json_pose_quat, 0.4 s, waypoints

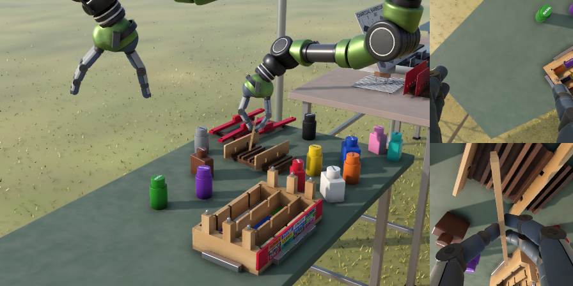R 489 -399 909, 7 25 -96, -100 -5 -8, 0, tips 0 -8 144, 12 9 146, -12 10 146. L 737 88 1164, 17 -2 -99, -92 -36 -15, 126, tips 0 75 145, 12 -74 147, -12 -74 147. Base. Camera 310 1200 1529, 17 -91 -39, -98 -18 -1
{"right": {"position": [0.489, -0.399, 0.909], "rotation": [0.116, -0.721, 0.680, 0.063], "gripper": 0.000, "thumb": [0.000, -0.008, 0.144], "index": [0.012, 0.009, 0.146], "middle": [-0.012, 0.010, 0.146]}, "left": {"position": [0.737, 0.088, 1.164], "rotation": [0.038, -0.820, 0.566, -0.076], "gripper": 0.126, "thumb": [0.000, 0.075, 0.145], "index": [0.012, -0.074, 0.147], "middle": [-0.012, -0.074, 0.147]}, "base": [0.000, 0.000, 0.000]}

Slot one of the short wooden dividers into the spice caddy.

{"right": {"position": [0.483, -0.334, 0.919], "rotation": [0.082, -0.894, 0.433, 0.083], "thumb": [0.000, 0.012, 0.134], "index": [0.012, -0.007, 0.138], "middle": [-0.012, -0.007, 0.138]}, "left": {"position": [0.737, 0.087, 1.164]}}
